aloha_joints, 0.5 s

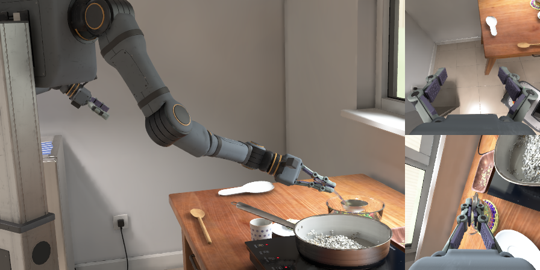R joints -4 31 71 -42 -49 -19, 463 -628 176, 41 -82 -40, -56 13 -82, 2. L joints 4 39 97 73 -61 129, 570 282 318, 56 -52 -65, -73 -68 -9, 106. Torso joints 899. Camera -941 -1147 632, 82 54 -20, 54 -84 -5
[0.077, 0.689, 1.687, 1.275, -1.066, 2.246, 1.00, -0.068, 0.543, 1.231, -0.742, -0.855, -0.332, 0.02, 0.899]

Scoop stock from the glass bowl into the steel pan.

[0.077, 0.689, 1.687, 1.275, -1.065, 2.246, 1.00, -0.194, 0.613, 1.414, -0.733, -0.941, -0.221, 0.00, 0.899]
